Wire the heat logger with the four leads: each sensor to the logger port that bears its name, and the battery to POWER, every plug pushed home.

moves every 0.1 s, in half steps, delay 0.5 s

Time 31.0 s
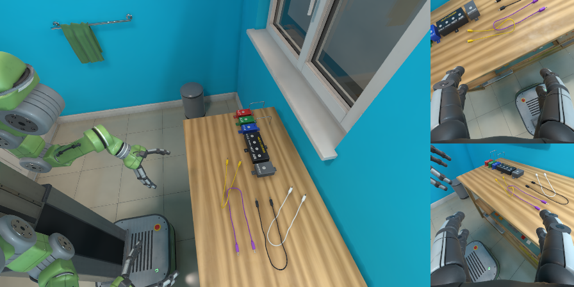C554 R447677265544552573584506446126t518426647i518574647m482574647r482426647e367669269 L434678349558582499473519406126t518574647i518426647m482426647r482574647e326655350

hold
B502502504
B506509514
B511519529
B516528544
B521536556
B524542565
B526547571
B527549576
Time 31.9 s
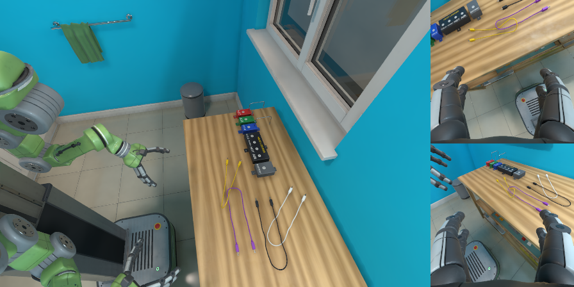C554 R448677268542552575585506448126t518426647i518574647m482574647r482426647e368669271 L433677352558581501475519405126t518574647i518426647m482426647r482574647e326655351

B527549577
B526548574
B525544568
B522538559
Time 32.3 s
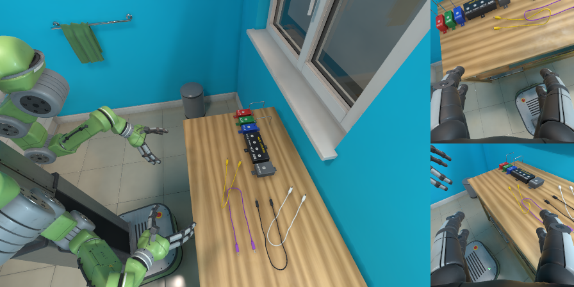C554 R458677302529552580593506463126t518426647i518574647m482574647r482426647e377669288 L429678382557582511491519402126t518574647i518426647m482426647r482574647e324655360

B518531548
B513522535
B507512520
hold
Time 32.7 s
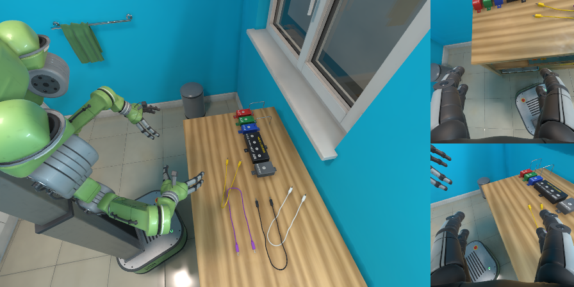C554 R461677346511552584598506484126t518426647i518574647m482574647r482426647e385669314 L416678418553582522512519403126t518574647i518426647m482426647r482574647e318655374

hold
hold
hold
hold
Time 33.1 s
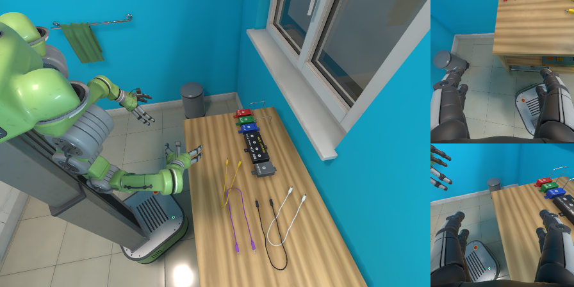C554 R459677371501553585600506496126t518426647i518574647m482574647r482426647e388669333 L406678437550582528524518405126t518574647i518426647m482426647r482574647e312655382

hold
hold
hold
hold
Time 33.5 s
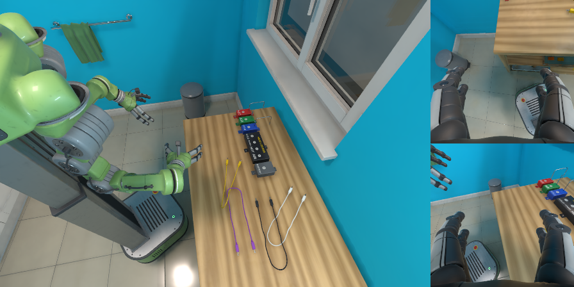C554 R459677371500552585600506497126t518426647i518574647m482574647r482426647e388669334 L404678436550582530525519405126t518574647i518426647m482426647r482574647e312655383

R526506501t500502500i500498500m500498500r500502500 L523492511e534522520
R556514504500498498500t500508500i500492500m500492500r500508500e525516491 L549484528e572540540
R592524508500496498500t500512500i500488500m500488500r500512500e587520475 L583474547e610540562
R618528509502494496500t500511500i500489500m500489500r500511500e613522474 L604466560e631524575
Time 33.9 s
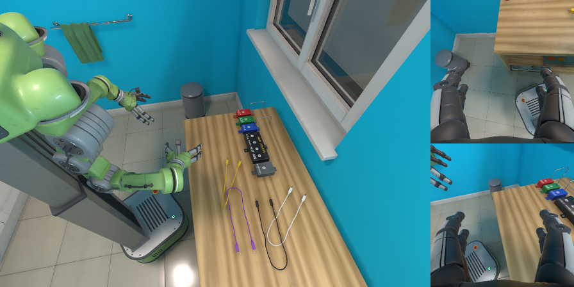C554 R458677372500552585600506497126t518426647i518574647m482574647r482426647e388669334 L404678437550582529525519405126t518574647i518426647m482426647r482574647e312655382

R632532508502494496500t500508500i500490500m500490500r500511500 L616462565e638508577
R630530508503496494500t500505500i500489500m500489500r500511500 L613460569e631494575
R622528507501496494500t500505500i500489500m500489500r500511500 L600462577500496500500e621484572
R610526506501498494500t500506500i500489500m500489500r500511500e561500495 L583462590500490498500e611482568
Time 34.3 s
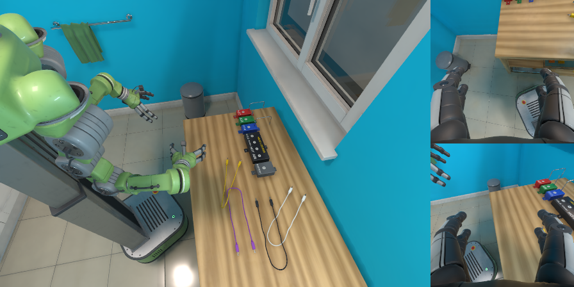C554 R465679373500552586600505497120t518432647i518568647m482568647r482432647e393671332 L411676441550581529525519405126t518574647i518426647m482426647r482574647e318659386

R582518503t500507500i500489500m500489500r500511500e573488494 L555464607502484498500
R552512502500500496500t500508500i500489500m500489500r500511500e549490497 L523472621502478498500
R524504501t500508500i500489500m500489500r500511500e522496498 L481482623502472498500
Rt500509500i500488500m500488500r500512500e504500500 L445488619502468498500
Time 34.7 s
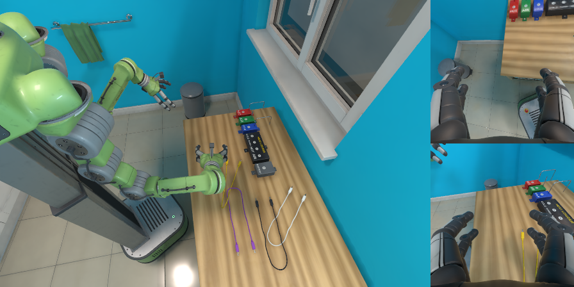C554 R489684375496550586600503502098t518442647i518556647m482556647r482445647e417674328 L431669453549582529525519405126t518574647i518426647m482426647r482574647e346661402

Rt500509500i500488500m500488500r500512500 L416496606502468498500
R494496499498500500500t500509500i500487500m500487500r500513500 L401498596502468498500
Rt500511499i500494499m500494499r500506499 L394502587502468500500
Rt500512499i500494499m500494499r500506499 L390502583500466500500
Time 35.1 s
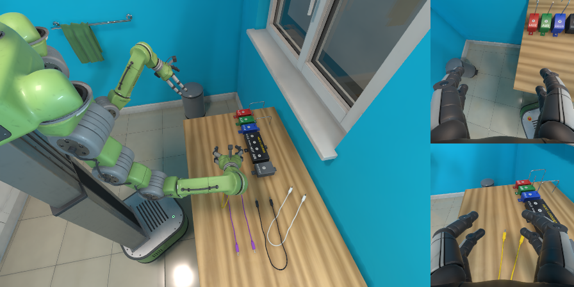C554 R508689377496549587600501505073t518452647i518541647m482541647r482460647e434672327 L444662478545582535537518409126t518574647i518426647m482426647r482574647e365657417

R500500498t500512500 L385502576500466500500
Rt500503499i500492498m500492498r500508498 L382502570502466502500
Rt500512496i500478492m500478492r500522492 L377502561502468502500
R498498500t500503500i500500501m500500501r500499501e500498500 L376500553502468500500e476506514
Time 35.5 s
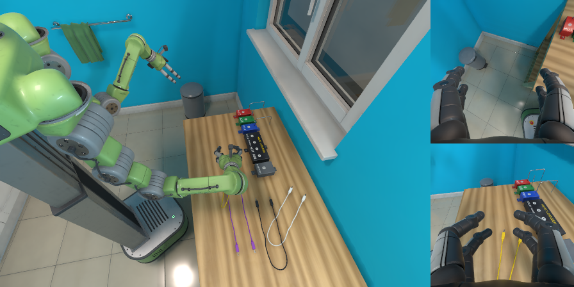C554 R508689377496550586600500504047t518463647i518526647m482526647r482474647e434672327 L427661500537581544556518419126t518574647i518426647m482426647r482574647e365655423

Rt500511498i500490497m500490497r500510497e498500500 L376500545502468500500
Rt500497502i500511504m500511504r500488504 L385500538502470502500
L413502525500478502500
Rt500495502i500510503m500510503r500490503 L442500512500484502500
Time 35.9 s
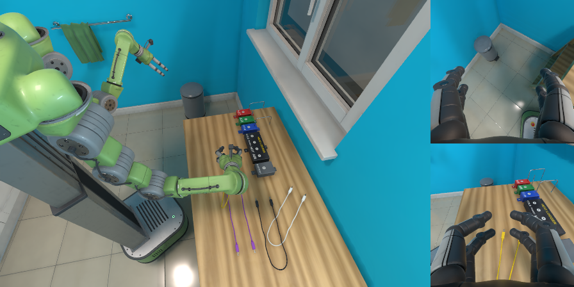C554 R508689376496550586600500504029t518475646i518519645m482519645r482481645e435672327 L403661515526582551573518434126t518574647i518426647m482426647r482574647e360655426

L472502503
hold
L498500498
hold
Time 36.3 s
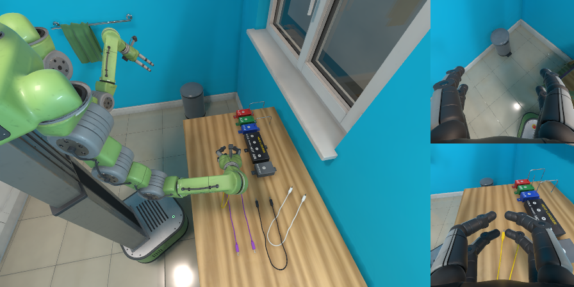C554 R508689377496550586600500504013t518483645i518512644m482512644r482488644e435672327 L381661524516581556584518449126t518574647i518426647m482426647r482574647e355655429

hold
L498500500
R496498498
L496498500
hold
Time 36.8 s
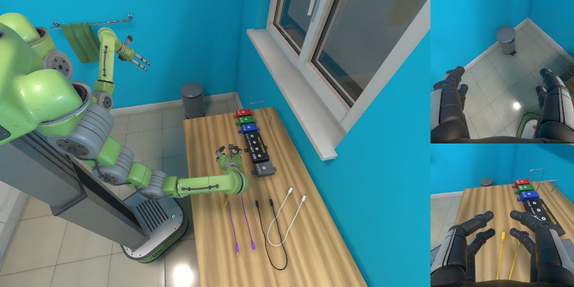C554 R508689377496550586600500504028t518478647i518522647m482522647r482478647e435672327 L373661525511582557587519455126t518574647i518426647m482426647r482574647e353655429

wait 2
R498502500 L498504498
R498512500e500518500 L498514498e500516500
R498528498e502534500 L498530498e500532502
R498544498e502550500 L498544500e500548502
R500552500e500550500 L500552500e500552500
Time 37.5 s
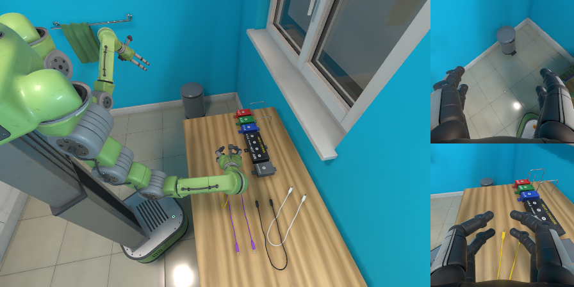C554 R508689376496550586600500504028t518478647i518522647m482522647r482478647e434672327 L373661525511582557587519455126t518574647i518426647m482426647r482574647e353655429

R500560500e498550500 L500560500e498554496
R498556500e498548500 L498554498e498552496
R498548498e500548500 L496546498e500548498
R498544498e500548500 L498544498e500548500
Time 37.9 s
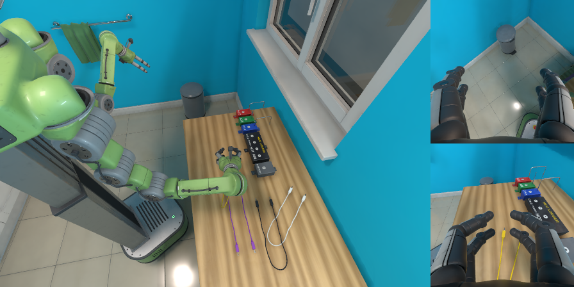C554 R508692376496550586600500504028t518478647i518522647m482522647r482478647e434675327 L373665525511582556587519455126t518574647i518426647m482426647r482574647e353659429

R498546498e500548500 L498546500e500548500
R498542500e500548500 L498542500e500546502
R498530500e502544500 L498532500e501540506
R500514500e502526500
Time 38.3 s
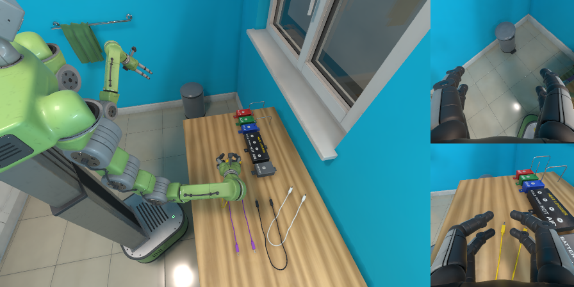C554 R508705377496550586600500504028t518478647i518522647m482522647r482478647e434686327 L373677525511582557587519455126t518574647i518426647m482426647r482574647e353669428

hold
hold
R498500498 L498502498
hold
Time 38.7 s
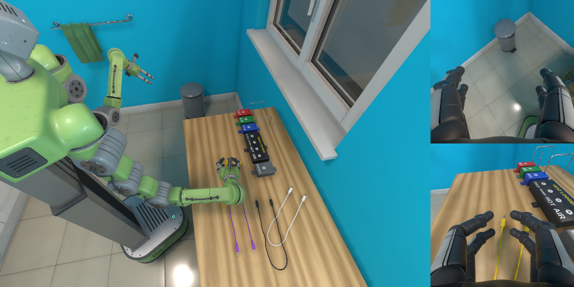C554 R508714376496550586600500504028t518478647i518522647m482522647r482478647e434696327 L373687525511582557587519455126t518574647i518426647m482426647r482574647e353679428

R498500500
R497508506
R494518515
R493526523500502500500
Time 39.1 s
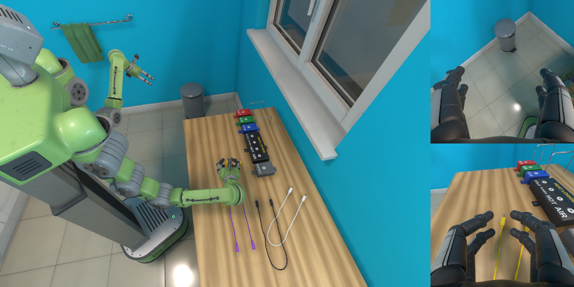C554 R508715376496550586600500504028t518478647i518522647m482522647r482478647e435699327 L373688525511582557587519455126t518574647i518426647m482426647r482574647e353682429

R493532525
R495534524
R496532518502502498500t500502500i500498500m500498500r500502500
R499524510t500502499i500497499m500497499r500504499
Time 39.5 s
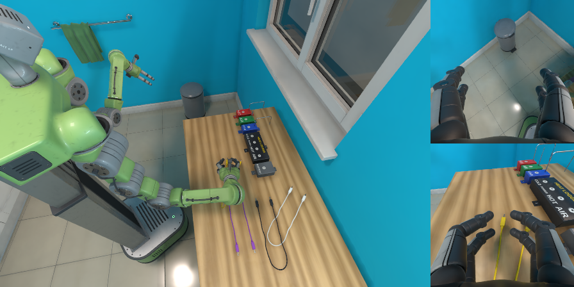C554 R508716377496550586600500504028t518478647i518522647m482522647r482478647e434699327 L373688525511582556587519455126t518574647i518426647m482426647r482574647e353682429

R500516504500502500500t500512496i500483494m500483494r500517494
R500508502t500503500i500497500m500497500r500503500
Rt500508498i500488496m500488496r500515495
Rt500517492i500476488m500476488r500527487
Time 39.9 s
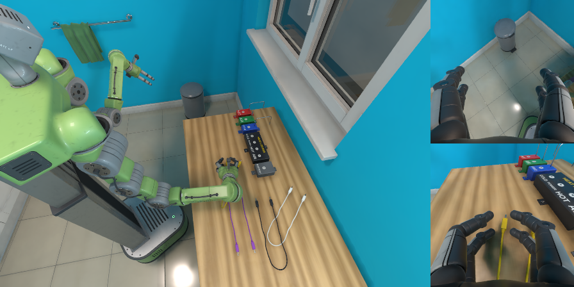C554 R507723383497550586600500503027t518478647i518522647m482522647r482478647e432700329 L373688525511582556587519455126t518574647i518426647m482426647r482574647e353682429

Rt500497501i500505502m500506502r500496502
Rt500491504m500512505r500490505
Rm500514505r500488505
R496504500i500504502m500510504r500491504
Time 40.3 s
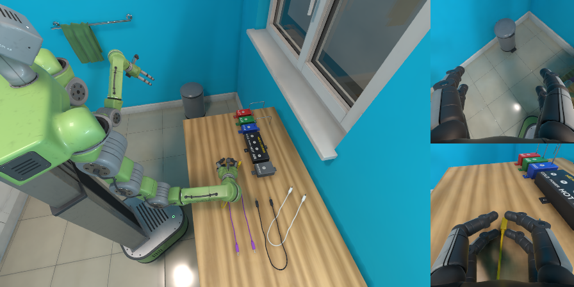C554 R507726384498550587600500502011t518485645i518513645m482512644r482486644e431700329 L373688525511582557587519455126t518574647i518426647m482426647r482574647e353682429

R496504500t500504500i500497501m500500502r500500502
Rt500505500m500497501r500503501
Rt500505500i500495500m500496500r500504500
Rt500505500i500494500m500494500r500505500
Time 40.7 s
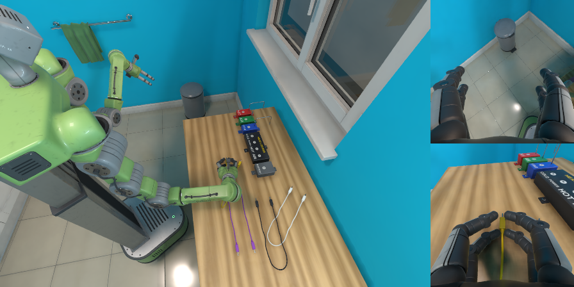C554 R507726384498550587600500502013t518484646i518514645m482512645r482488645e431700329 L373688525511582556587519455126t518574647i518426647m482426647r482574647e353682429

Rt500505500i500494500r500506500
Rt500505500i500494500m500494500
Rt500505500m500493499r500506499
Rm500493499r500506499
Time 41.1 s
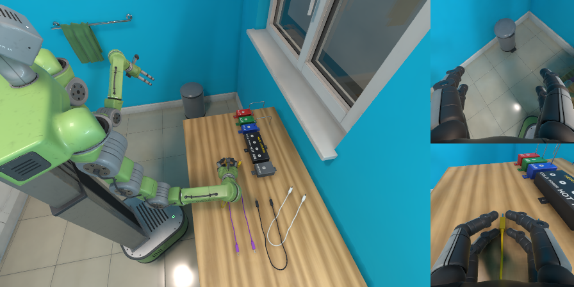C554 R507725384498550587600500502010t518487646i518513647m482515647r482487647e431700329 L373688525511582557587519455126t518574647i518426647m482426647r482574647e353682429

Rt500504498i500492496m500491496r500508496
Rt500504498i500491497m500492497r500508497
Rt500508496i500486494m500486494r500513494
Rt500509496i500486494m500485494r500514494
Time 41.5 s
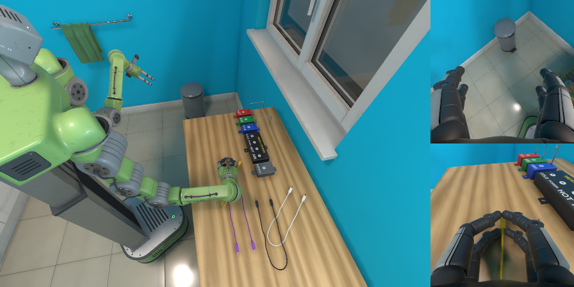C554 R507725384498550587600500502000t518493647i518507647m482511648r482490647e431700329 L373688525511582557587519455126t518574647i518426647m482426647r482574647e353682429

Rt500510496i500485493m500484493r500515494
R496504500t500510495i500484492m500483492r500516493
R496500500t500511494i500483491m500481491r500517492
R496498500t500512494i500481490m500480490r500518491
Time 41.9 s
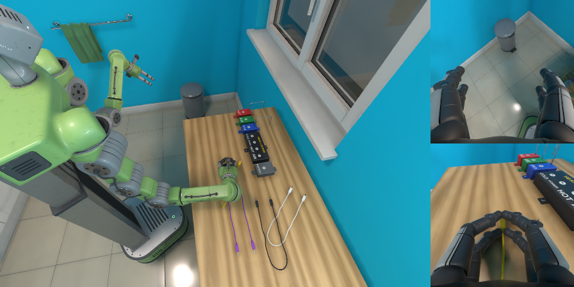C554 R507725384498550587600499502000t518494647i518505647m482510647r482492647e431700329 L373688525511582556587519455126t518574647i518426647m482426647r482574647e353682429

Rt500513494i500480490m500479490r500519491
R498480500t500513493i500479488m500478489r500520489
R500454502500500498500t500514493i500478488m500477489r500521489
R512432519494498479500t500515492i500477487m500476488r500523488
R527422545487494452500t500516492i500476486m500475487r500524487
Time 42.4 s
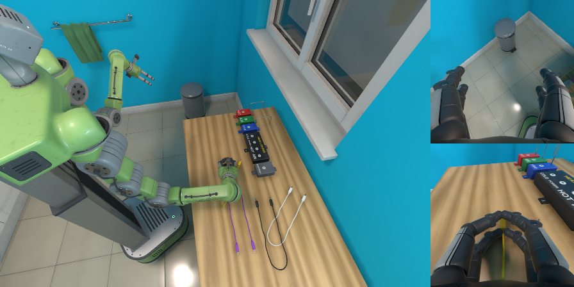C554 R507725384498550587600500502000t518495646i518505647m482510647r482493647e431700329 L373688525511582557587519455126t518574647i518426647m482426647r482574647e353682429

R535424562481490436500t500517491i500475485m500474486r500525486
R533436568477490431500i500473484m500473485r500526485
R527448567471488432500t500518490i500472483m500472484r500527484
R519460564467486434500t500519489i500471482m500471483r500528483
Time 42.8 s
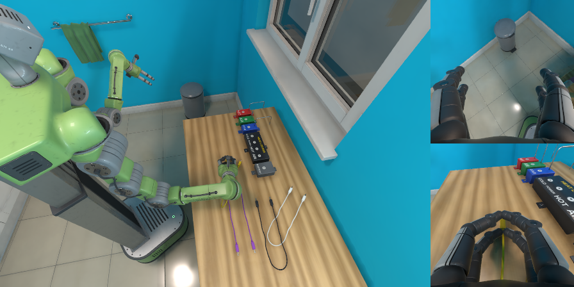C554 R507719384499550586600498502000t518495646i518505647m482509647r482493647e431700329 L373688525511582557587519455126t518574647i518426647m482426647r482574647e353682429

R513468564465484438500t500520489i500470481m500470482r500529482
R507478563460482441500t500521488i500469480m500469481r500531481
R503484561454480445500i500468479m500468480r500532480
R502488557451478448500t500522487i500467478m500467479r500533479
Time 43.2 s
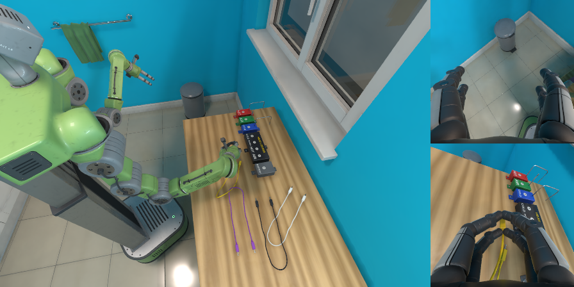C554 R514706397518558579589456512000t518495646i518505647m482508647r482493647e433699332 L373688525511582557587519455126t518574647i518426647m482426647r482574647e353682429

R504492555447476454500t500523486i500466477m500466478r500534478
R510496555444474460500i500465476m500465477r500535477
R518496558441474465500t500524485i500464475m500464476r500535476
R526498561439472469500t500525484i500463473m500463474r500536474
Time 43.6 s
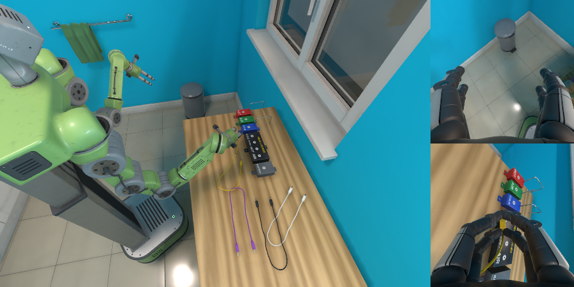C554 R517700411536566566560430538000t518495646i518505647m482508647r482493647e435698339 L373688525511582557587519455126t518574647i518426647m482426647r482574647e353682429

R531502566436472475500m500462473r500537473
R537504568435472483500t500526483i500462471m500461472r500538472
R545512567437472489500t500527482i500461470m500460471r500539471
R556526562438472495500i500460469m500459470r500540470
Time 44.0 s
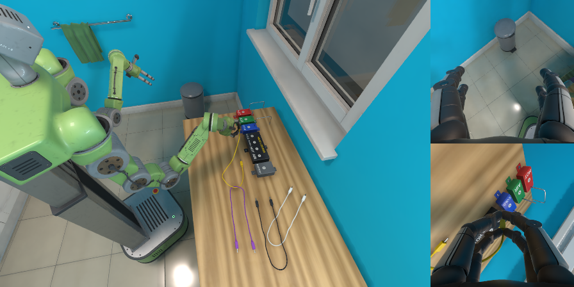C554 R519699422549574546528437572000t518495646i518505647m482508647r482493647e438695349 L373688525511582557587519455126t518574647i518426647m482426647r482574647e353682429

R550534544454480497500t500528481i500459468m500458469r500541469
R538530520478490500500t500529481i500458467m500458468r500542468
R522524500t500529479i500458465m500457466r500542466
Rt500530479i500457464m500456465r500543465
